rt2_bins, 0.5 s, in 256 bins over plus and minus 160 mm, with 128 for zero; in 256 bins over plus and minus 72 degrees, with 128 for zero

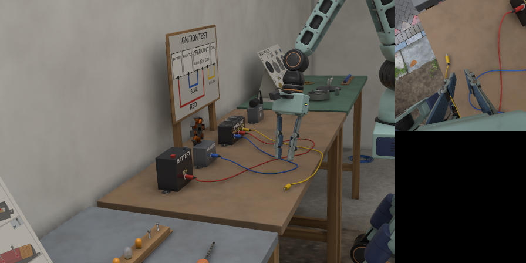R 346 237 946, 7 30 -95, 98 -17 2, 27. Base. Camera 7 1596 1414, 40 -87 -27, -91 -40 -7

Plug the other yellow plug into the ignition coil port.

0 108 169 118 128 128 134 204 128 128 128
